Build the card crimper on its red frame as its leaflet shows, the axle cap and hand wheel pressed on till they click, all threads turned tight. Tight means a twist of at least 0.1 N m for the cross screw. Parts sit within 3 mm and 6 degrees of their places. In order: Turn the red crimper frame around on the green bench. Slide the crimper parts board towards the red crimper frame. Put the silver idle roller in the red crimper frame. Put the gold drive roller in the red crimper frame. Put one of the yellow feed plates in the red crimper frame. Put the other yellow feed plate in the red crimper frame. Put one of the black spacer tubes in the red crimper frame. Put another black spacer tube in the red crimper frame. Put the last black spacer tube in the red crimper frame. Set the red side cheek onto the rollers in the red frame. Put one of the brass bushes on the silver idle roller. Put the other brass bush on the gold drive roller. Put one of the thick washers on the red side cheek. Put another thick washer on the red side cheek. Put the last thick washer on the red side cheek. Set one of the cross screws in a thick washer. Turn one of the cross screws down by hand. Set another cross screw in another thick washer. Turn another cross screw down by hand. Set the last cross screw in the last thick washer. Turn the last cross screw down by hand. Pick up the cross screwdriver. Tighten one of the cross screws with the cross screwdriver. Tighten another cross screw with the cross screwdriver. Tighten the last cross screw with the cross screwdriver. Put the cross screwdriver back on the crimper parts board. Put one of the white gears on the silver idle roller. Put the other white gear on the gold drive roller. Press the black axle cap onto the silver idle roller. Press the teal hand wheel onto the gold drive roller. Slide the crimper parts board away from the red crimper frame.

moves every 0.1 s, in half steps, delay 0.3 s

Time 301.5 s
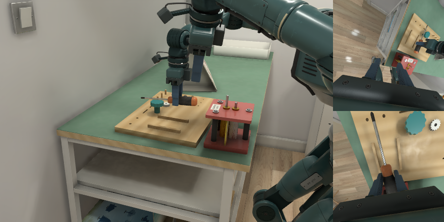C522 R508594508500600499532501595030e560530561 L518550435494593537521465591046e567522363

R517432499502540499500e513454500 L510496555554534541500e537540474
R522440499500562500500e517454503 L507496554555532543500
R526444499500572500500 L509496553556530545500
R530446499500574500500 L509496553554530545500
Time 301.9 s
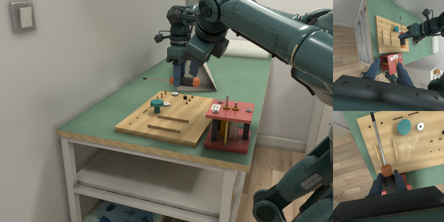C522 R510577508500600500542500591030e562522562 L520549449491571570559447561046e572530358

R530446497500574500500 L510500555547524553500
R530446499502574499500 L510504559538516562500
R530446499502572499500 L510504559533512566500
R528450498500568500500 L510504555531512563500
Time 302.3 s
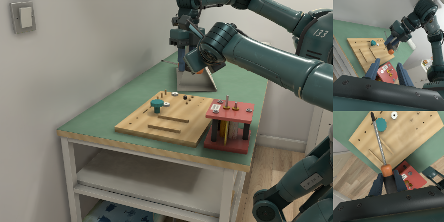C522 R516565508499600499583501556030e566512563 L522548461492535593587456524046e577538354

R517468499499544498500 L507506554522508543500
R506490499499516498500 L503508554509504520500
R500500500 L498506554
L497504550
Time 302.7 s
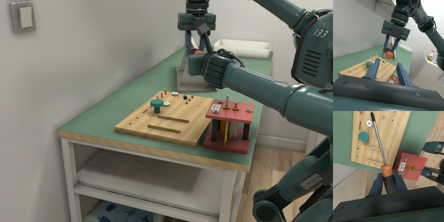C522 R522554507500600500600500509030e571503563 L524549473492508599600495509046e572545356

L500502533
hold
L500500500
hold
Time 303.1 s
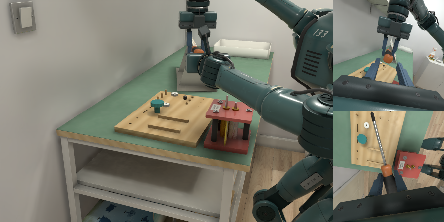C522 R523554507500600499600500506030e572502563 L524550485493506600600500507046e564548363

hold
hold
L499502516500498500500
L497504532
L496504544500498500500
